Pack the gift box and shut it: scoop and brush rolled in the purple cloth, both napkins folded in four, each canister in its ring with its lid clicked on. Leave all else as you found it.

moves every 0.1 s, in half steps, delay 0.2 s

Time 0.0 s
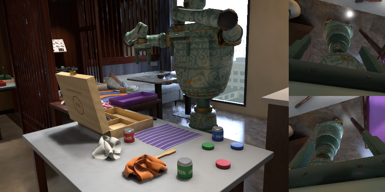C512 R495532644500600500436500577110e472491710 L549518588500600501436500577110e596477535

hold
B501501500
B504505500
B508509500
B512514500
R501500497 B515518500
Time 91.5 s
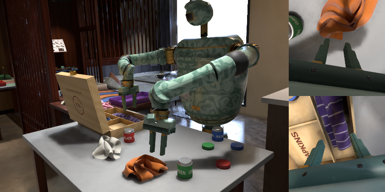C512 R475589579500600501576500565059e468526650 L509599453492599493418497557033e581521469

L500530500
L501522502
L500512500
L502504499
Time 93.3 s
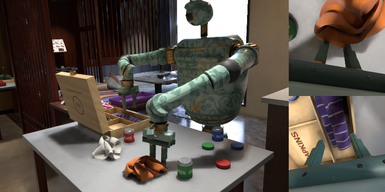C512 R475589579500600501576500565059e468526650 L510609452496600497417498556033e577528472

L500504500
L500504500
L500506500500498500494
hold
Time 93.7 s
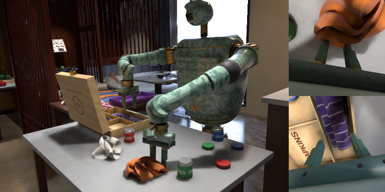C512 R475589579500600501576500565059e468526650 L510610452496600497417498556033e576529473

L500504500500500500500
hold
L501506502500500500496
hold
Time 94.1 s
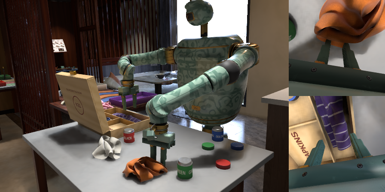C512 R475589579500600501576500565059e468526650 L510610452496600497416499555027e576529473

L503504501500500500496
hold
L502504499500500500495
hold
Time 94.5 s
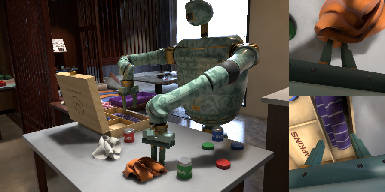C512 R475589579500600501576500565059e468526650 L509610452496600496416499555020e576529473

L501506502500502500496
hold
L503506501500500500497
hold
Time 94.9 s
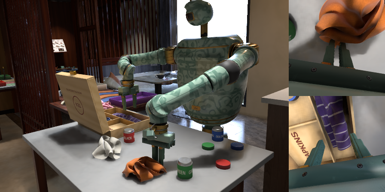C512 R475589579500600501576500565059e468526650 L509610452496600496417499555011e576529473

L502504499500500500497
hold
hold
L503506501
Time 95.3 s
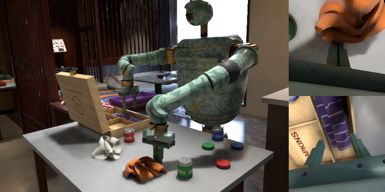C512 R475589579500600501576500565059e468526650 L509610452496600496417499555002e576529473

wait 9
L503504501
hold
L502506499
hold
hold
hold
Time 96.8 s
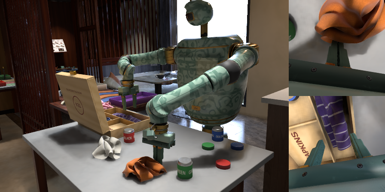C512 R475589579500600501576500565059e468526650 L509610452496600496417498555002e576529473

hold
hold
L503504501
hold
L502506499
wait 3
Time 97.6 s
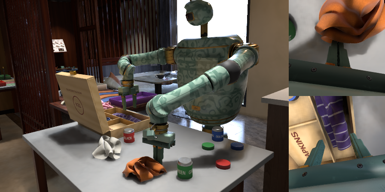C512 R475589579500600501576500565059e468526650 L510610452496600496417498555002e576529473

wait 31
R504490494496500495500 L500490504
R507480488489500492500 L500472509
R513468481485502487500 L495448513
R519460475481502483500 L496432520502500499500
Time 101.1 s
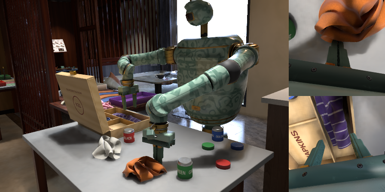C512 R475587578502600498576500565059e468526651 L509609452496600496417499555002e576528473

R520460471478502482500 L497426521
R518466472476502482500 L499428522
R518472472476502482500 L501428526500498500500
R516476473478500482500 L503428530
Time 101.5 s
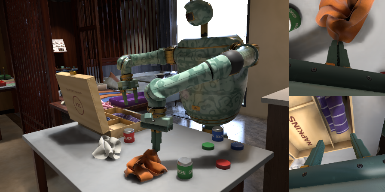C512 R479579573514598484577500564059e469526653 L508595456496600497417499555002e578520471

R517478474477500480500 L503430530500498500500
R519480474477500480500 L503430530500496500500
R519482474476500482500 L504430531
R517484474476500482500 L505430531501498502500
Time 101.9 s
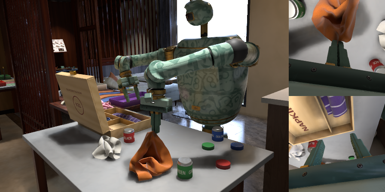C512 R482574567527591468577499563059e470527656 L508579462495600496416498554002e581510469

R515484475478500482500 L505430531499496503500
R517482474478500482500 L508430532
R519484474476500482500 L512432534499498503500
R518484472475502481500 L516434534497496504500
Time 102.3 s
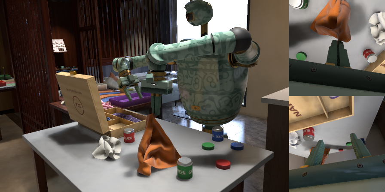C512 R486571561538580454577500564059e471530658 L509564469494600495415498552002e584501469

R518486472477500480500 L521436535497496504500
R520488471478500482500 L525438535497496504500
R521488468476500482500 L528438536498496505500
R522490467476500482500 L530440537498496505500
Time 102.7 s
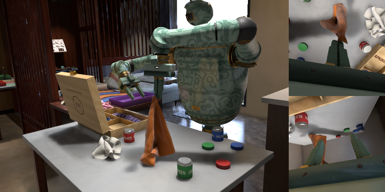C512 R490568555549565442577499564059e472535658 L513550476491599492414496550002e588492470

R522492467478500482500 L532442536496496506500
R521494466478502482500 L533442538496496506500
R522494467476502482500 L533440538496496506500
R522494467476500482500 L533440538495496504500
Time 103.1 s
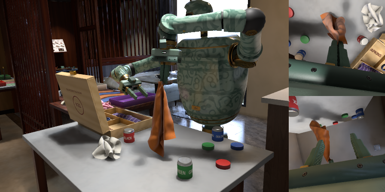C512 R494566548556548432577499564059e473541657 L519537483487598489412493548002e595485470

R522496467478500482500 L530440537496496506500
R522494467478500482500 L530444535496496506500
R518496472482502484500 L527454529497498504500
R513496481486502489500e509524487 L519466522499498503500
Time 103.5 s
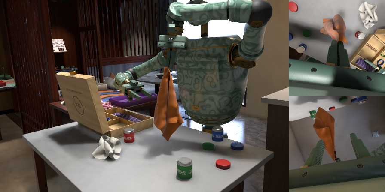C512 R499565541561530427577500564059e475549653 L525526490483597486411491545002e602478472

L510482511
R502500499497500499500 L504494503500500500500
hold
hold
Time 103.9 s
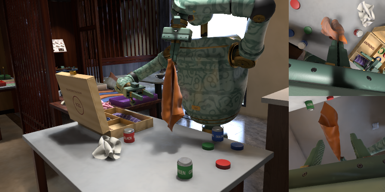C512 R501565537562518424578500563059e477555650 L529519495480597484411489544002e605474474

L501500502
hold
R502498499
R503498501
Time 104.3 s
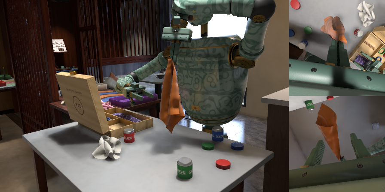C512 R501565537562517424577500563059e478555650 L529519495481597484411489544002e605474474

hold
hold
hold
hold
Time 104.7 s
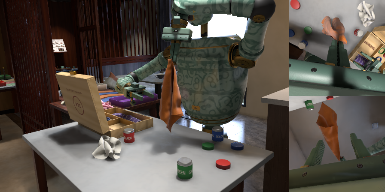C512 R502565537562517424577500563059e478555650 L529519495481597484411489544002e605474474

hold
hold
hold
hold
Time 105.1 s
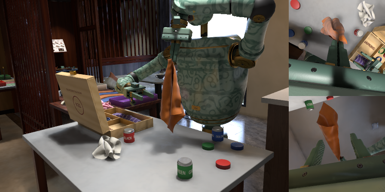C512 R502565537562517424577500563059e478555650 L529519495481597484411490544002e605474474

hold
hold
hold
hold
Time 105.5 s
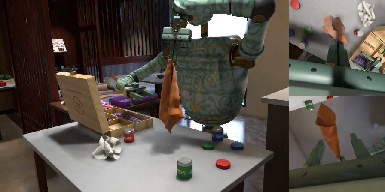C512 R502565537562517424577500563059e478555650 L529519495481597484411490544002e605474474

hold
hold
hold
hold
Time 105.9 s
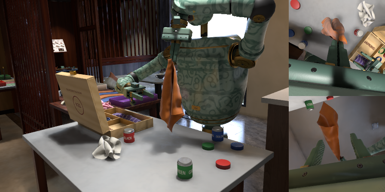C512 R502565537562517424577500563059e478555650 L529519495481597484411489544002e605474474

hold
hold
hold
hold
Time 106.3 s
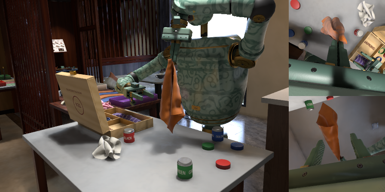C512 R502565537562517424577500563059e478555650 L529519495481597484411489544002e605474474

hold
hold
hold
hold
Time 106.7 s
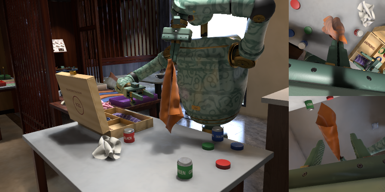C512 R502565537562517424577500563059e478555650 L529519495481597484411489544002e605474474

hold
hold
hold
hold
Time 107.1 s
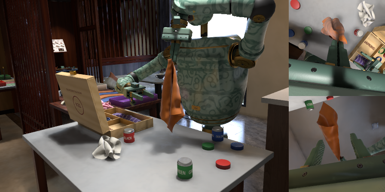C512 R502565537562517424577500563059e478555650 L529519495481597484411489544002e605474474

hold
hold
hold
hold
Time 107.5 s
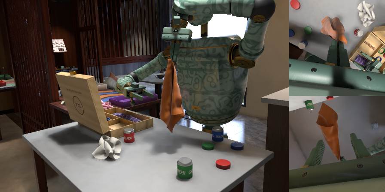C512 R502565537562517424577500563059e478555650 L529519495481597484411489544002e605474474

hold
hold
hold
hold
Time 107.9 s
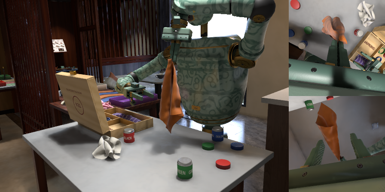C512 R502565537562517424577500563059e478555650 L529519495481597484411489544002e605474474

hold
hold
hold
hold
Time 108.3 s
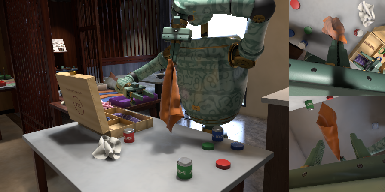C512 R502565537562517424577500563059e478555650 L529519495481597484411489544002e605474474

hold
hold
hold
hold
